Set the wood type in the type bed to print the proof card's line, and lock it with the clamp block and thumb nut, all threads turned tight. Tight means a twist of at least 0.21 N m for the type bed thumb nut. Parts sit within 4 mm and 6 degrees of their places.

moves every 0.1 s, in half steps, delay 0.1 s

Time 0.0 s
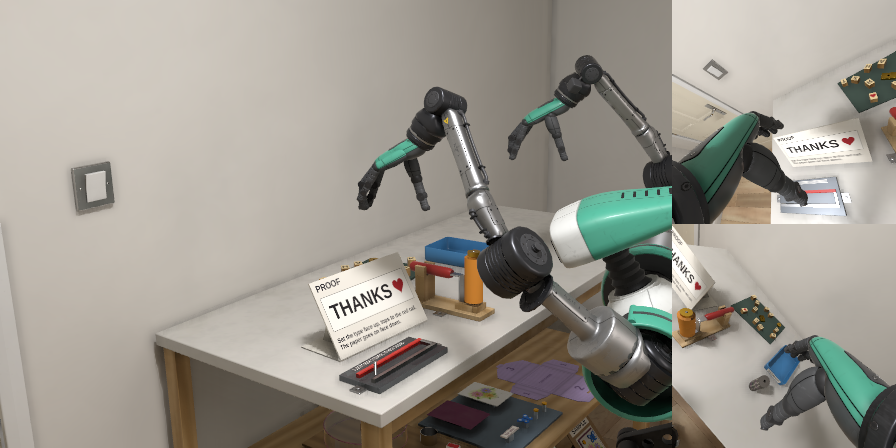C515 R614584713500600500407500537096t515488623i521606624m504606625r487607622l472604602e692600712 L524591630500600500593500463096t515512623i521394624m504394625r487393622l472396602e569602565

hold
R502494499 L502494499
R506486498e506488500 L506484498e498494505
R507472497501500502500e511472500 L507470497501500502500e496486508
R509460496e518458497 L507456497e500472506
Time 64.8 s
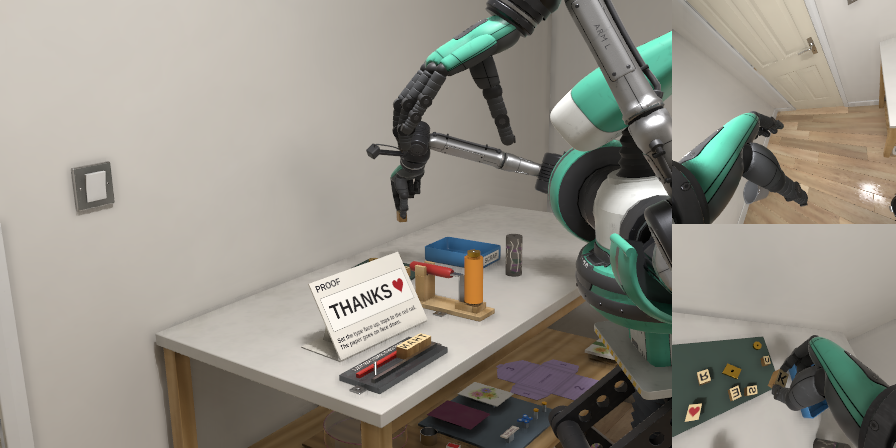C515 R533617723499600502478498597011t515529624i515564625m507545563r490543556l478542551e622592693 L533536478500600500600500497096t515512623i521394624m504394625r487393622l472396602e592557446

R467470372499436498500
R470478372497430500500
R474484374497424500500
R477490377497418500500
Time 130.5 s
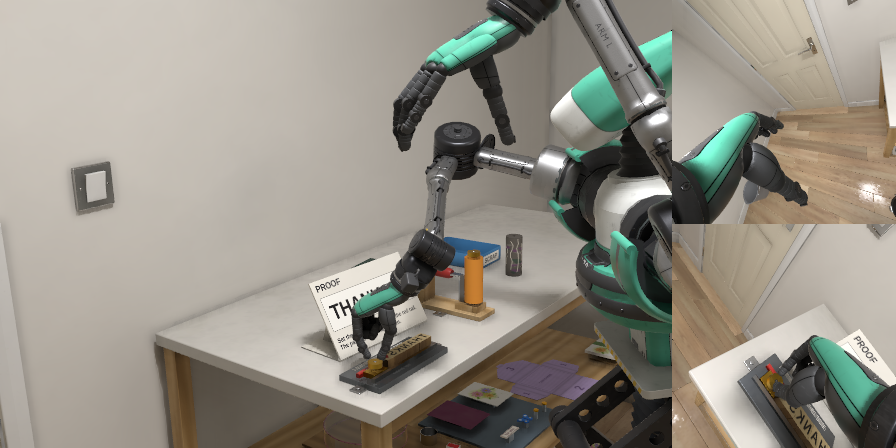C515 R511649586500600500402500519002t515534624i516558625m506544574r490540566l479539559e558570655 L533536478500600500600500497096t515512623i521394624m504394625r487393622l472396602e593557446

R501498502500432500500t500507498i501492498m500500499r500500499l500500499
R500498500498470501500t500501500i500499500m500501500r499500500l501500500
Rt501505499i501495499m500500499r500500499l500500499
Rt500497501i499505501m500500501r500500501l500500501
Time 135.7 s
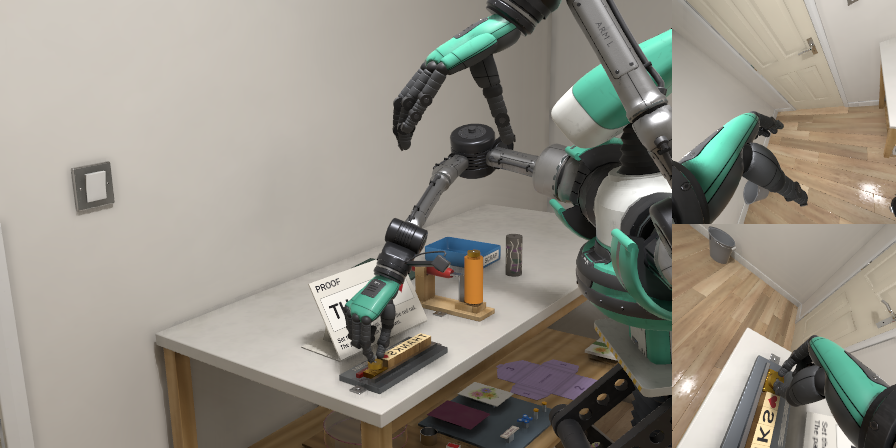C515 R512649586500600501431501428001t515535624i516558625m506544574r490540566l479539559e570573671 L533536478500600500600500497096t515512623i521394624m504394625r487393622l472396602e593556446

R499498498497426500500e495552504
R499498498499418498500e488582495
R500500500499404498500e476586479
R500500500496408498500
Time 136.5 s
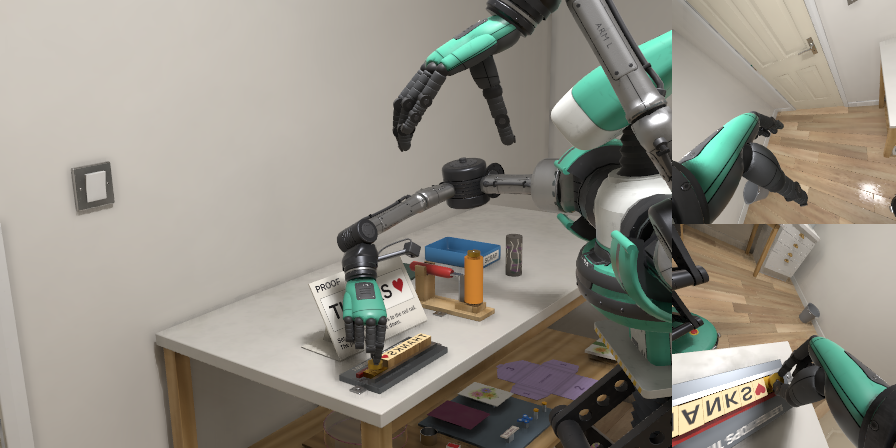C515 R511650586500600500505500400002t515534624i516558625m506544574r490540566l479539559e565589667 L533536478500600500600500497096t515512623i521394624m504394625r487393622l472396602e593556446

R500512503500592500500t501501500e530468535
R500512503498586501500
R501512502500584500500
R501512502500584500500t502502500i500500501e507498505
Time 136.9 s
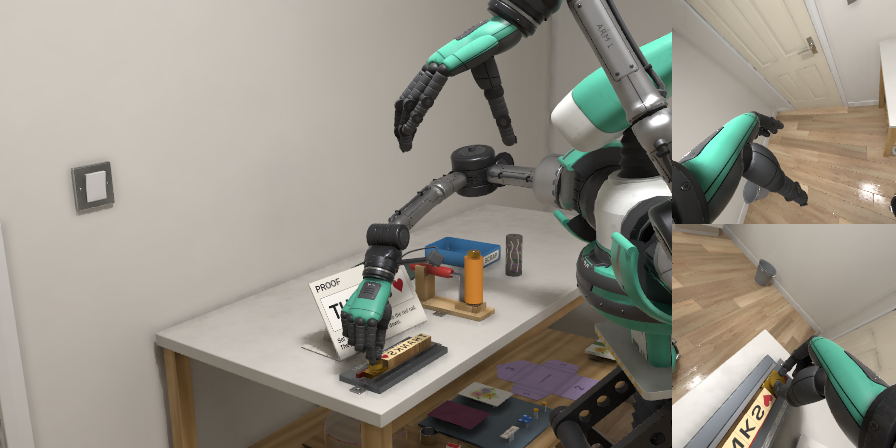C515 R511650586500600500448500415002t514534624i516558625m506544574r490540566l479539559e570584673 L533536478500600500600500497096t515512623i521394624m504394625r487393622l472396602e593557446

R501512502500588500500
R501512502500596500500t502503500
R501512502500604500500
R501510502500608500500e454514450
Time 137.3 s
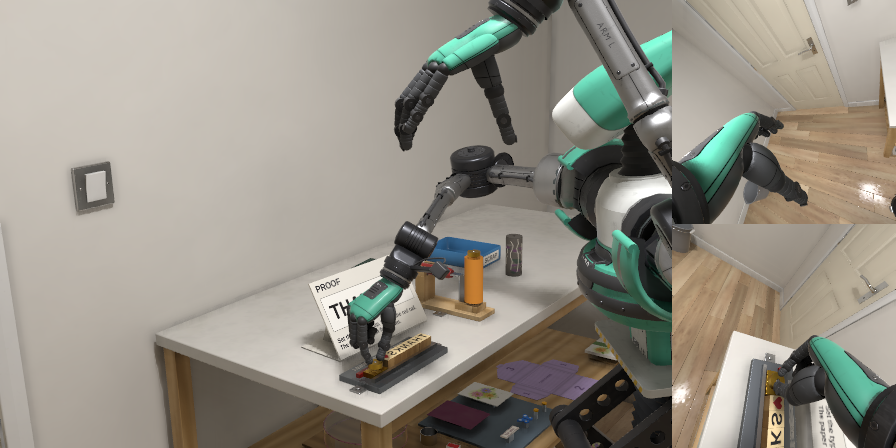C515 R511650586500600500408500460002t514535625i516559626m506544574r490540566l479539559e570584673 L533536478500600500600500497096t515512623i521394624m504394625r487393622l472396602e593556446

R500510500501608502500t502502499e445512437
R500510500501608502500e441514424
R500510500500608500500e444522416
R501510502500608500500t503503499e452524415
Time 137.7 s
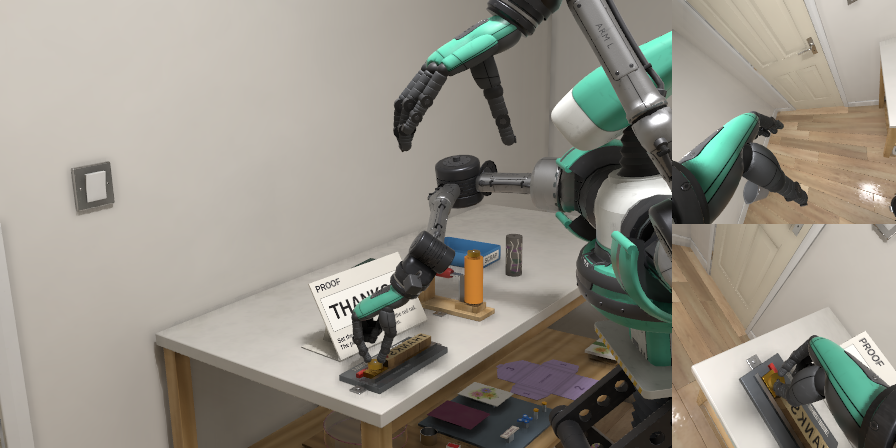C515 R511651586500600499405500532002t514534624i516558626m506544574r490540566l479539559e561587661 L533536478500600500600500497096t515512623i521394624m504394625r487393622l472396602e593557446

R503510500502608499500e456510411
R502510499502608499500i499501499e459480408
R502508499503598500500e469456416
R500498500501564502500e482462446
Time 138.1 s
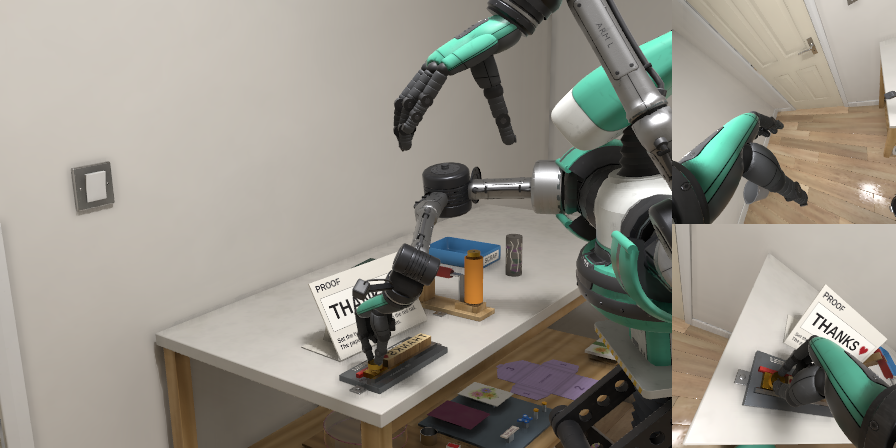C515 R511651586500600499451501587002t516535624i516560625m506544574r490540566l479539559e552588645 L533536478500600500600500497096t515512623i521394624m504394625r487393622l472396602e593556446

R500490500501518502500t501503500i500499500
R498490501500460500500i500498500
R498492501500418500500t500501500i500498500
R500498503500398500500t499498500i500499500e528468571
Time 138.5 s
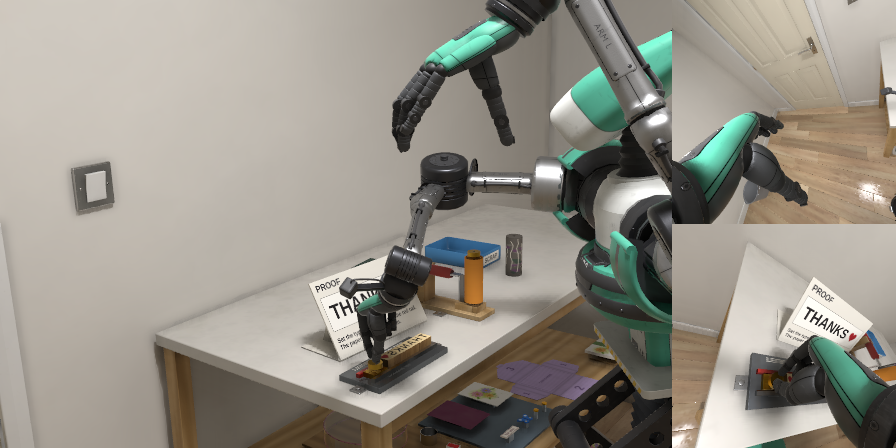C515 R511650586501600500451500587000t517538624i516559625m506544574r490540566l479539559e550582640 L532536478500600500600500497096t515512623i521394624m504394625r487393622l472396602e593557446

R501500502500394500500t498498500
R500500500500394500500e543478582
R500500500499394498500t499499500
R500500500497394500500e557486583
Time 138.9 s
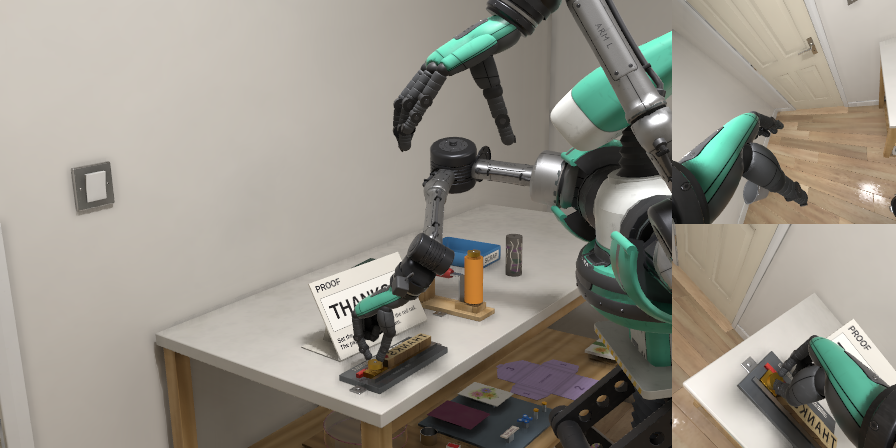C515 R511650586501600501406500533000t515536624i516558625m506544574r490540566l479539559e557577654 L533536478500600500600500497096t515512623i521394624m504394625r487393622l472396602e593557446

R500500500497402500500
R500496500498438501500
R500498500498474501500
hold
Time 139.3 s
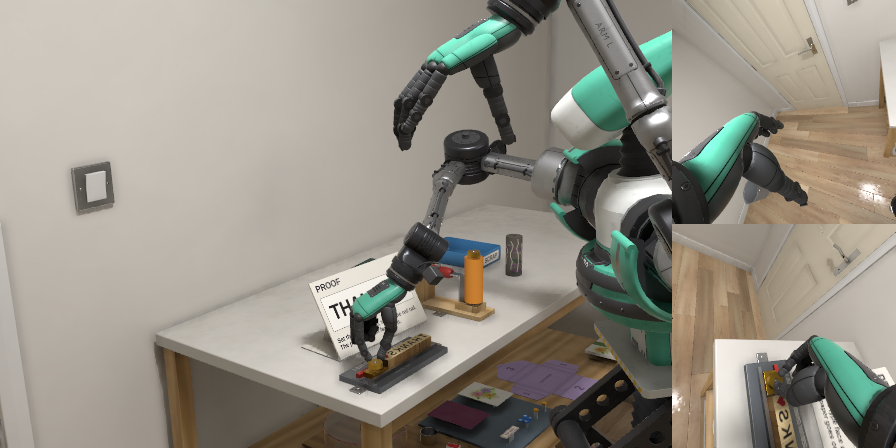C515 R511649586500600501402500480001t515535624i516558625m506544574r490540566l479539559e565575667 L533536478500600500600500497096t515512623i521394624m504394625r487393622l472396602e593556446

hold
hold
hold
R502500499500462500500
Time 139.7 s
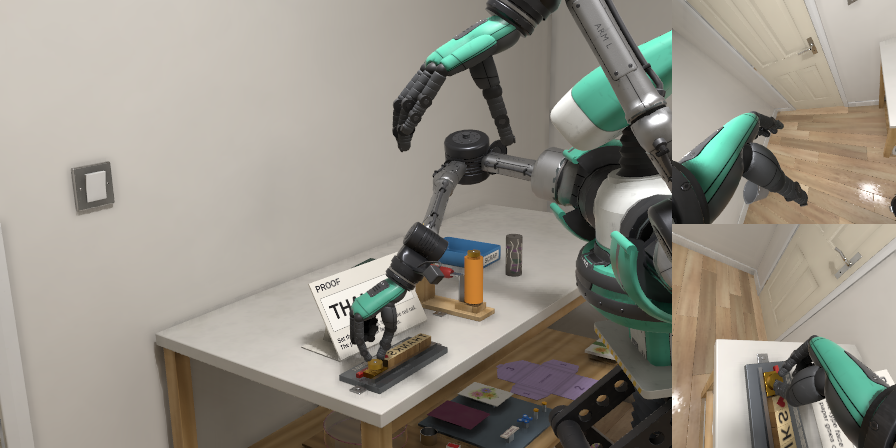C515 R511649586500600500402500478001t515535624i516558625m506544574r490540566l479539559e566575668 L533536478500600500600500497096t515512623i521394624m504394625r487393622l472396602e593557446

R502502499500424497500e527490527
R501502502500410497500e524480521
R500498500499420498500
R500498500497426500500
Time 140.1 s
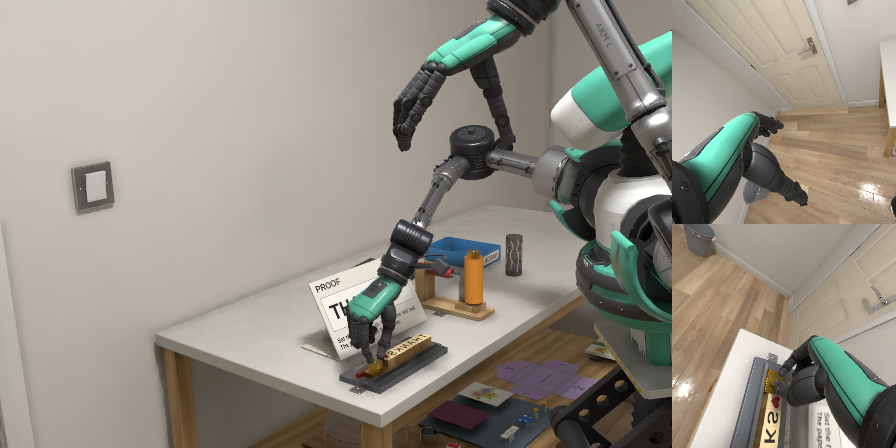C515 R512650586501600501422501437001t515535624i516559625m506544574r490540566l479539559e569574671 L533536478500600500600500497096t515512623i521394624m504394625r487393622l472396602e593557446

R499498498497428500500
R499498498497428500500e495552504
R500498497499428498500e492574499
R501500502499416498500
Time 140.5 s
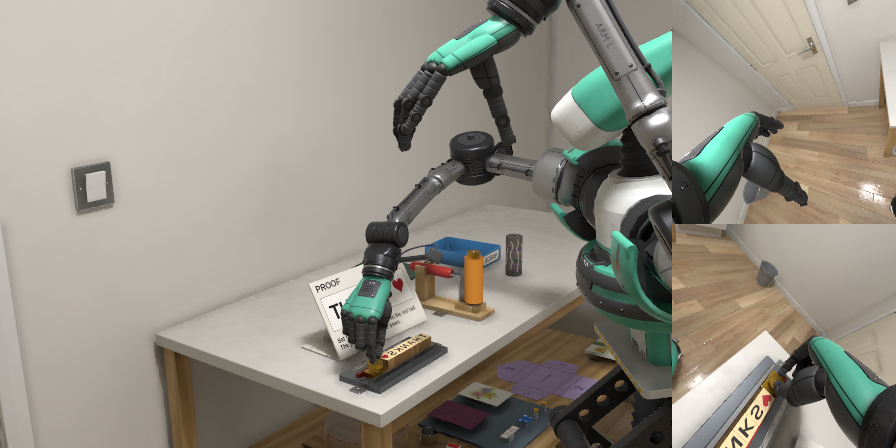C515 R511649585500600500461500408001t515535624i516558625m506544574r490540566l479539559e569577671 L533536478500600500600500497096t515512623i521394624m504394625r487393622l472396602e593557446

R501500502500406500500
R502508499498430501500
R500516497498472501500
R498514501500530500500
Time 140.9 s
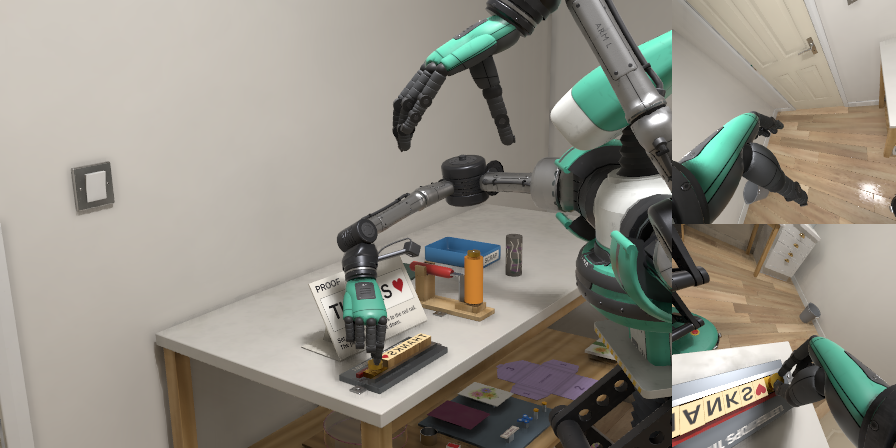C515 R511650586500600500508500400001t515535624i516558625m506544574r490540566l479539559e565588667 L533536478500600500600500497096t515512623i521394624m504394625r487393622l472396602e593556446

R500514503502574499500e529476533
R501514502500592500500e530464535
R503514500500586500500t501500501
R501512502500580500500
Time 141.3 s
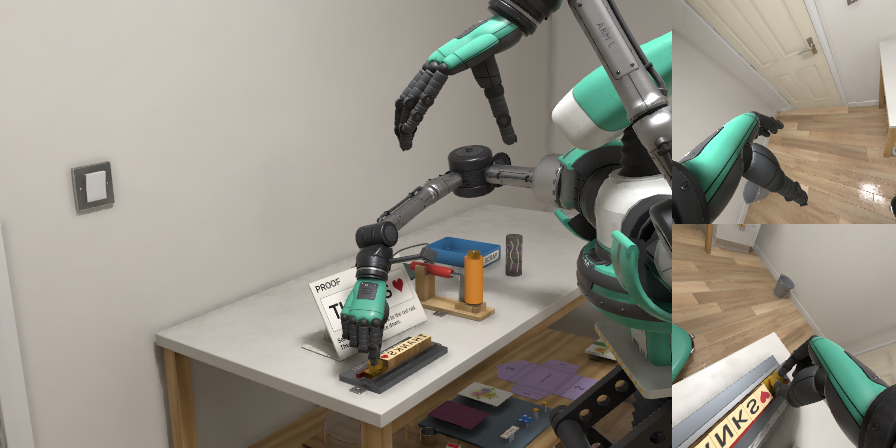C515 R511650586500600500466500406002t514534624i516558625m506544574r490540566l479539559e568584671 L533536478500600500600500497096t515512623i521394624m504394625r487393622l472396602e593557446

R501512502500580500500t502502500e509488508
R503512503500580500500
R503512503500586500500i500501501
R501512502500596500500t503502500
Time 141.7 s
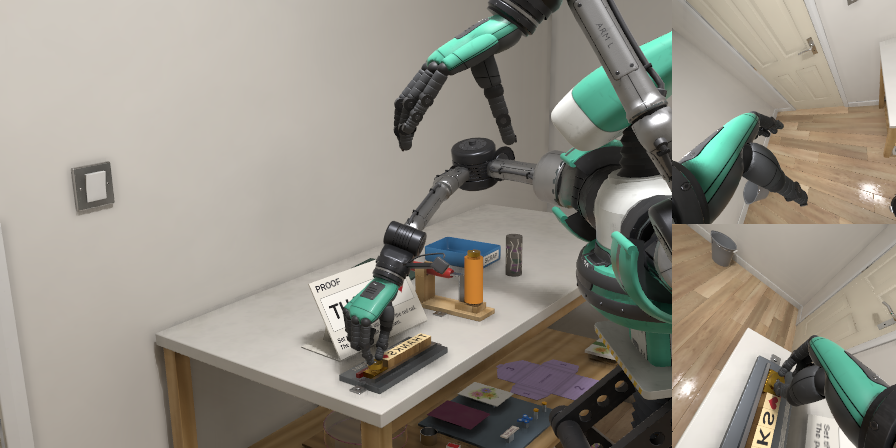C515 R511650586500600500423500437002t514534625i516559625m506544574r490540566l479539559e571581673 L533536478500600500600500497096t515512623i521394624m504394625r487393622l472396602e593557446

R500512500500604500500
R500512500500608500500e450512443
R500510500501608502500t502503499e442510428
R502510499501608502500e441512418
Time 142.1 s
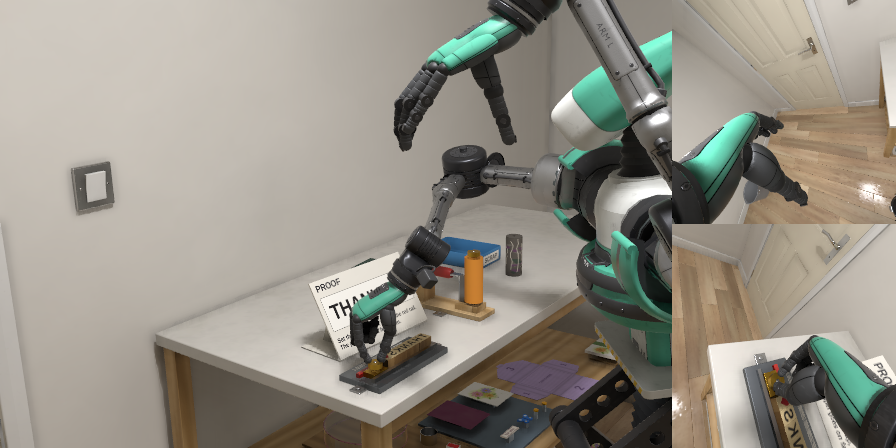C515 R511651586501600499400501502002t514534625i516558626m506544574r490540566l479539559e565583667 L533536478500600500600500497096t515512623i521394624m504394625r487393622l472396602e593557446

R502510499501608502500i499501500e446522414
R502510499500608500500t503503499e453526413
R502510499500608500500e459514411
R502510499500608500500e465482411
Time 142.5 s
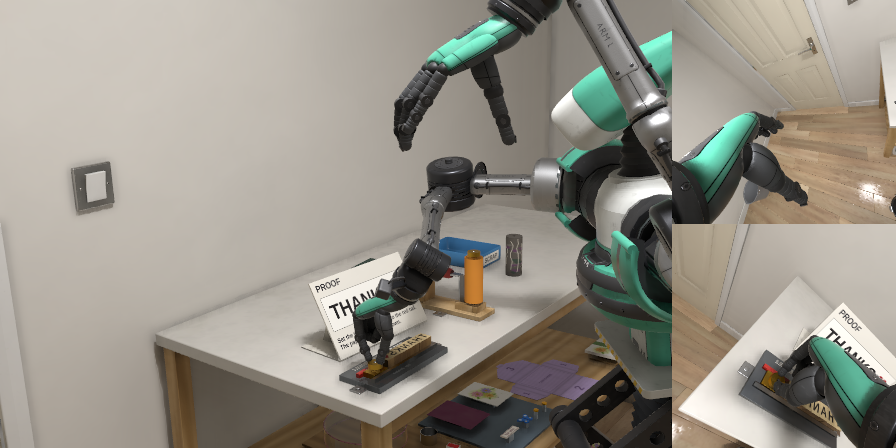C515 R511651586500600499427501568002t515535624i516559626m506544574r490540566l479539559e555586651 L533536478500600500600500497096t515512623i521394624m504394625r487393622l472396602e593557446

R500506500502588499500e474460422
R500496500502550499500e487460455
R500492500500496500500
R498492501498438501500i500499499e513468536
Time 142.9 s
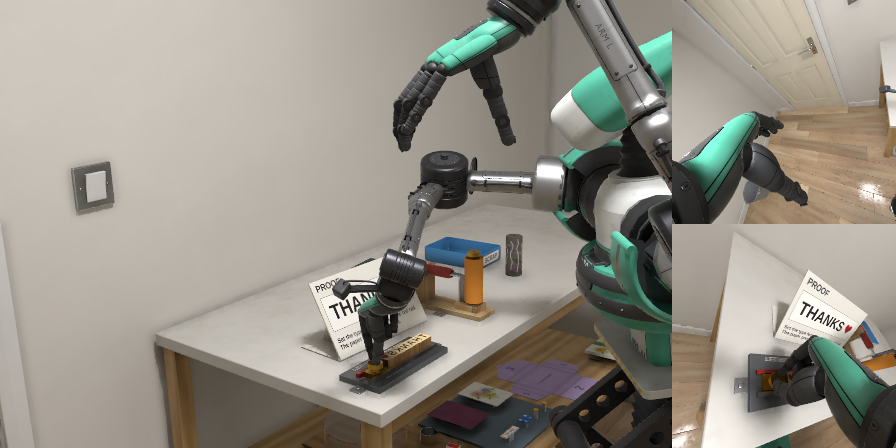C515 R511651586501600500468500595001t517536624i515560626m506544574r490540566l479539559e550581638 L532536478500600500600500497096t515512623i521394624m504394625r487393622l472396602e593557446

R498494501498398501500t499499500i500498499e527460567
R500498503500382500500t498498501e537474585
R500500500500378500500
R500500500500378500500
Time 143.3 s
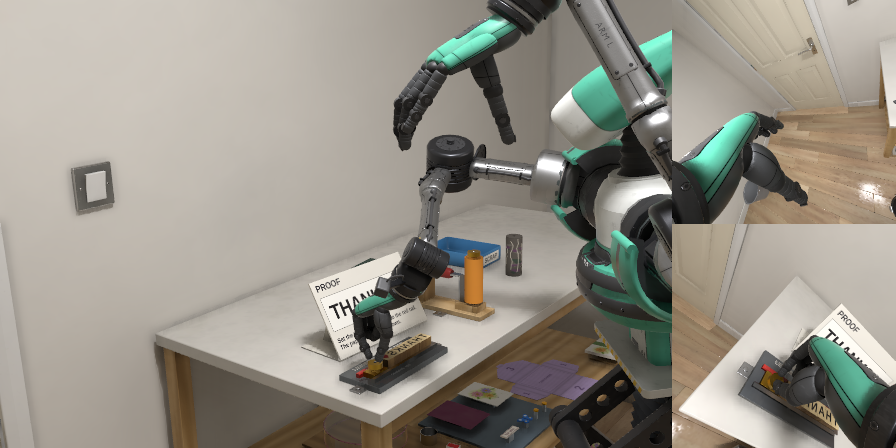C515 R511650586501600500421501562000t516536624i516558625m506544574r490540566l479539559e554575648 L533536478500600500600500497096t515512623i521394624m504394625r487393622l472396602e593556446

R500500500498378501500e561490590
R500500500497378500500
R502500499497384500500
R501498502497402500500
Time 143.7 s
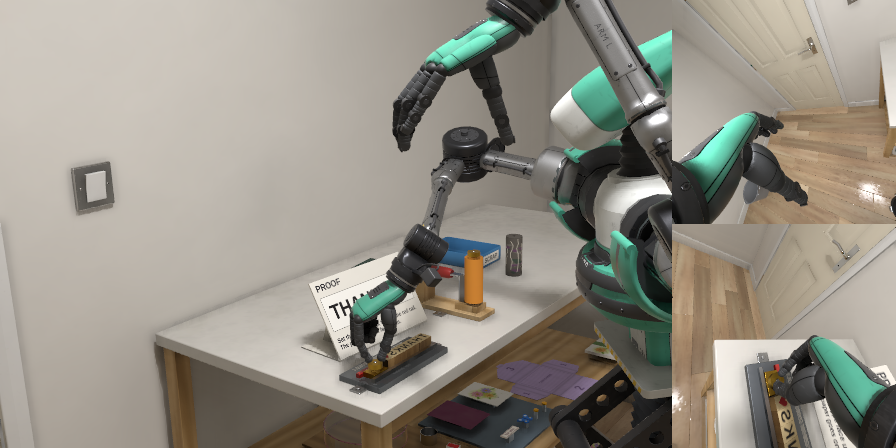C515 R511650586501600501404501473001t515535625i516558625m506544574r490540566l479539559e565574666 L533536478500600500600500497096t515512623i521394624m504394625r487393622l472396602e593557446

R501498502497416500500e522486518
R500500500499424498500
R497498500497426500500
R499500498497428500500e498546507
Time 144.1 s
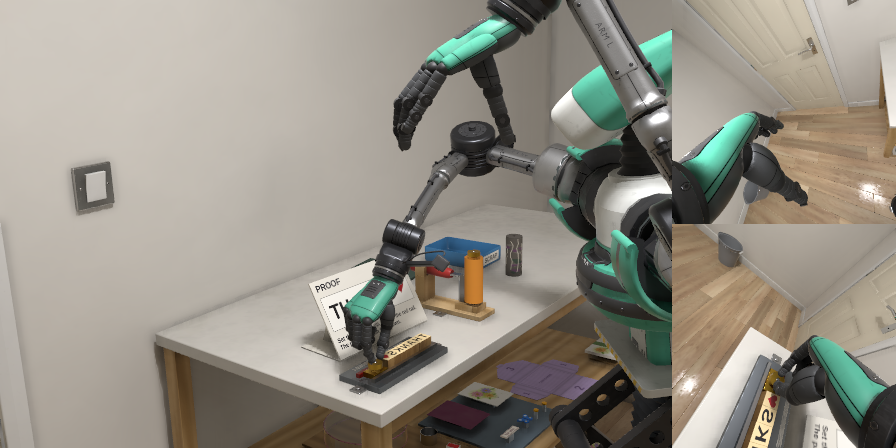C515 R512650586501600501434501425001t515535625i516558625m506544574r490540566l479539559e570572671 L533536478500600500600500497096t515512623i521394624m504394625r487393622l472396602e593556446

R497498500497426500500e494572505
R500500500499416498500e485590492
R500496500499400498500
R503504500497416500500
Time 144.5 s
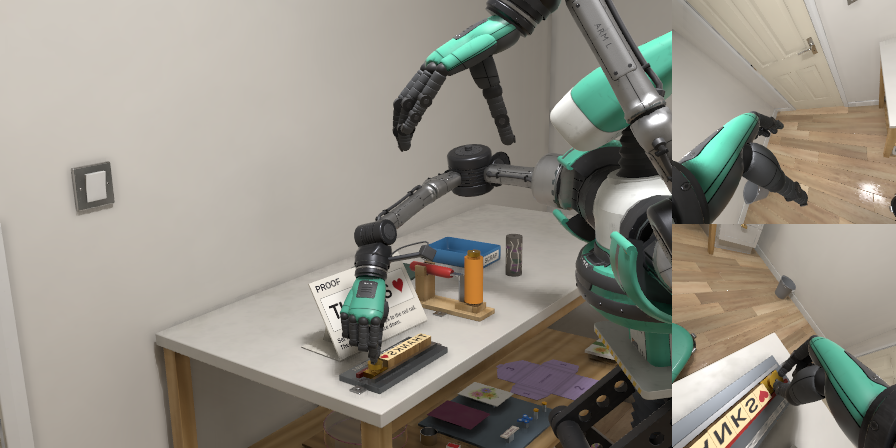C515 R511650586500600500482500402001t515535625i516558625m506544574r490540566l479539559e568583671 L533536478500600500600500497096t515512623i521394624m504394625r487393622l472396602e593557446

R502514499497456500500
R500518500500514500500
R498516501503564500500i500501500
R500516503503588500500
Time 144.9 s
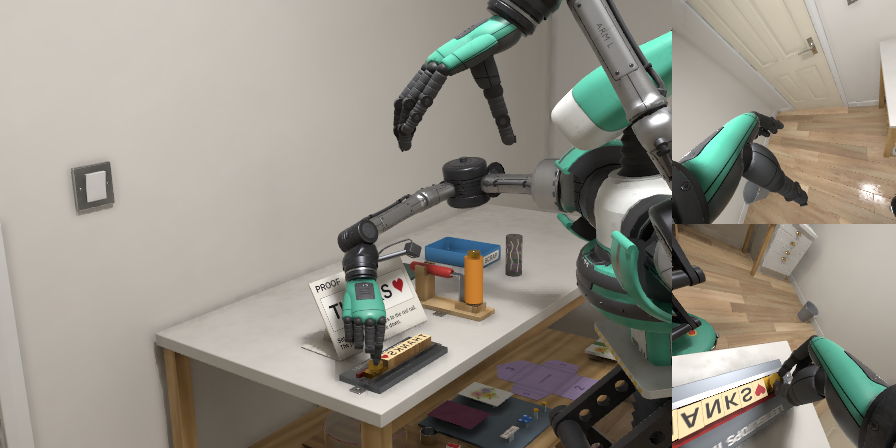C515 R511650586500600500500500400001t515534625i516558625m506544574r490540566l479539559e565589667 L533536478500600500600500497096t515512623i521394624m504394625r487393622l472396602e593556446

R501514502500590500500
R501512502500584500500
R501512502500584500500t502501500i500500501
R501512502500586500500t503502499
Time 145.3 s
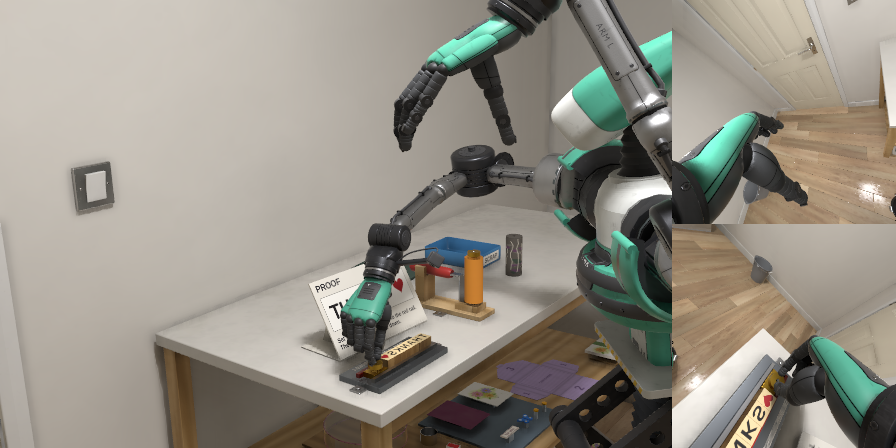C515 R511650586500600500445500417002t513534625i516558625m506544574r490540566l479539559e570584673 L533536478500600500600500497096t515512623i521394624m504394625r487393622l472396602e593557446

R501512502500590500500
R501512502500598500500
R500512500501606502500i499501500
R500512500501608502500
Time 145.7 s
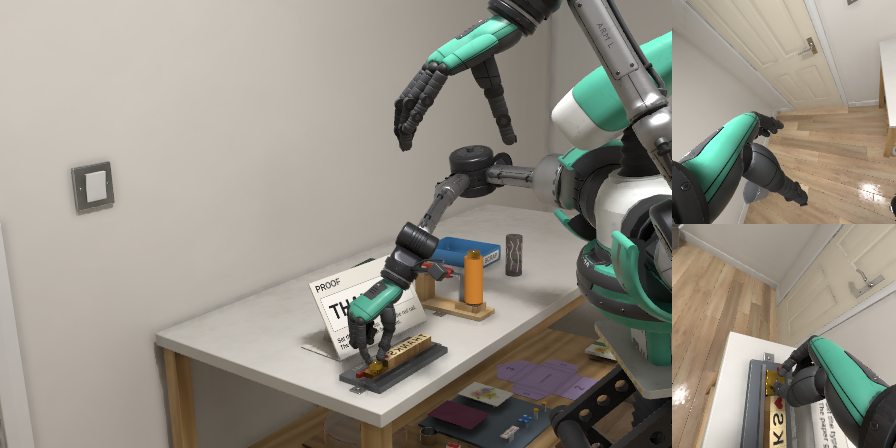C515 R511651586501600500406500465002t515534624i516558626m506544574r490540566l479539559e569584672 L533536478500600500600500497096t515512623i521394624m504394625r487393622l472396602e593557446

R500512500501608502500e444520430
R500510500500608500500t502503500e443516420
R502510499500608500500t502504500e446520414
R502510499500608500500e453524413
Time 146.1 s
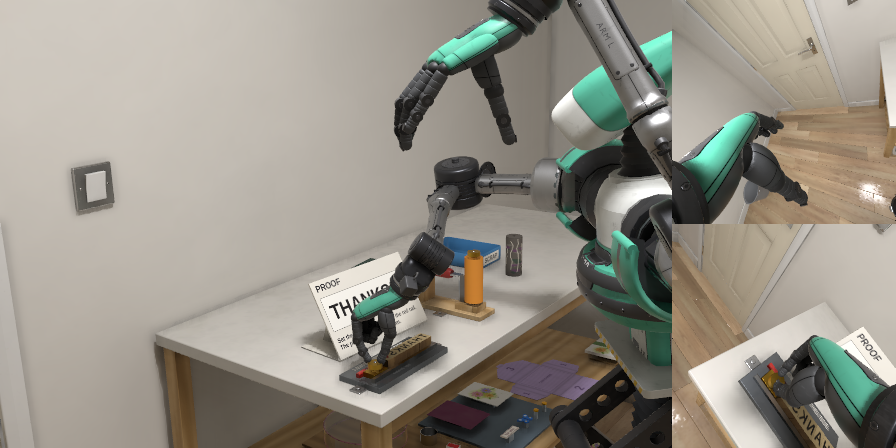C515 R511651586500600499407501537002t515534624i516558625m506544574r490540566l479539559e560588660 L533536478500600500600500497096t515512623i521394624m504394625r487393622l472396602e593556446

R502510499501608502500t503504499e458502409
R502510499501608502500e462470408
R500506500501588502500e472452423
R499496498501550502500e486460457
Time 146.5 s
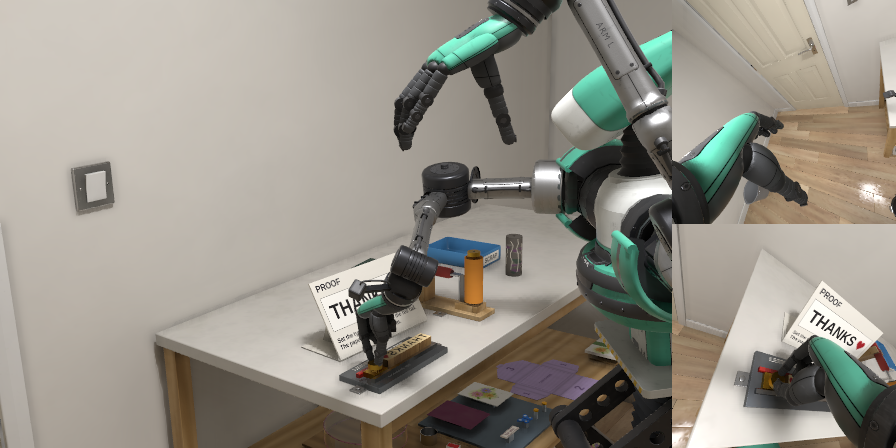C515 R511651586500600499456500590001t515536624i516560626m506544574r490540566l479539559e551587643 L533536478500600500600500497096t515512623i521394624m504394625r487393622l472396602e593556446

R497492500500500500500e498458489
R497492503500448500500i500498500e510458526
R497494503500410500500t500501500e522458555
R501500502500396500500t498498501
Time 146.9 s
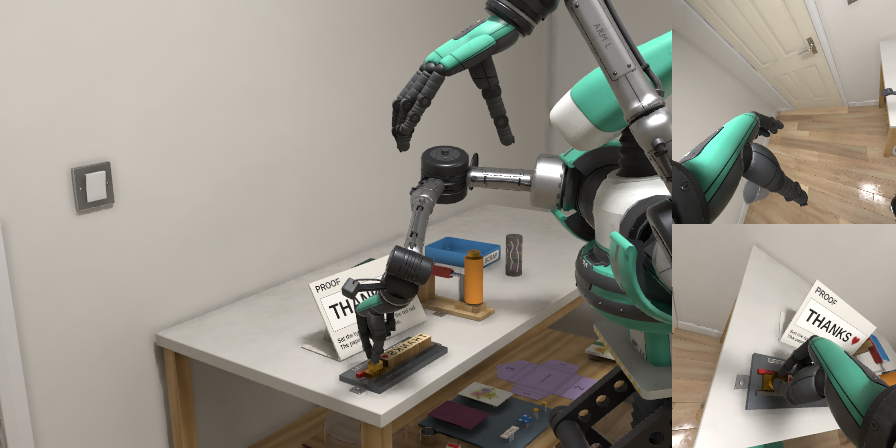C515 R511650586500600500447500585000t517538624i516559626m506544574r490540566l479539559e550579640 L532536478500600500600500497096t515512623i521394624m504394625r487393622l472396602e593557446

R500498500500394500500
R500500500500394500500
R500500500500392500500
R500500500497392500500
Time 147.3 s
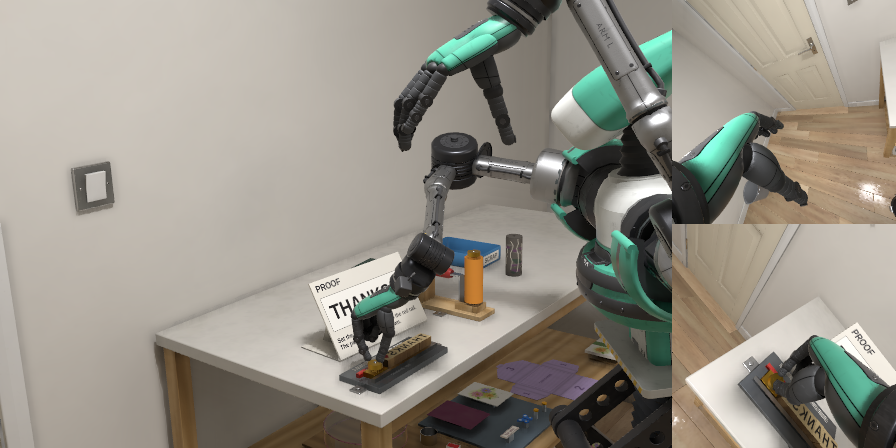C515 R511650586501600501404500528001t515536625i516559626m506544574r490540566l479539559e557575655 L533536478500600500600500497096t515512623i521394624m504394625r487393622l472396602e593556446

R500498500497412500500e547496563
R501498502498450501500
R500498500
hold
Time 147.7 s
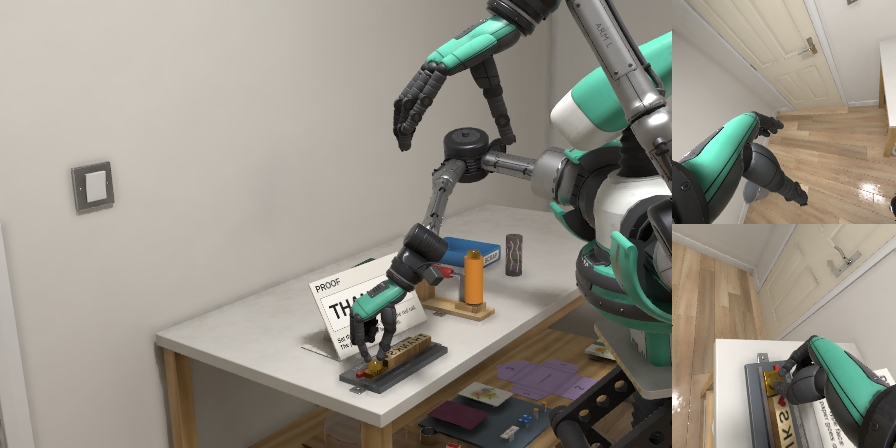C515 R511650586500600501402500478001t515536625i516559626m506544574r490540566l479539559e565574667 L533536478500600500600500497096t515512623i521394624m504394625r487393622l472396602e593557446

hold
hold
hold
R500500500499462498500
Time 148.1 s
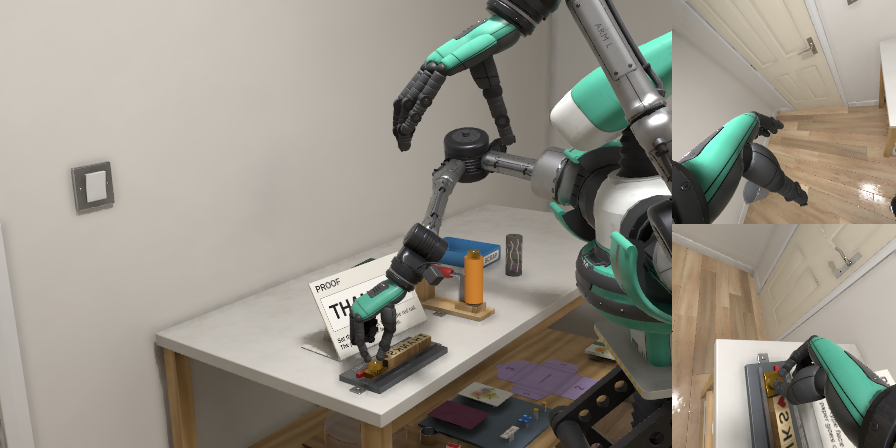C515 R511650586500600500402500478001t515536625i516559626m506544574r490540566l479539559e566574667 L533536478500600500600500497096t515512623i521394624m504394625r487393622l472396602e593557446

R502500499500424497500e528488529
R501498502499410498500e523474517
R500496500499420498500
R500498500497426500500
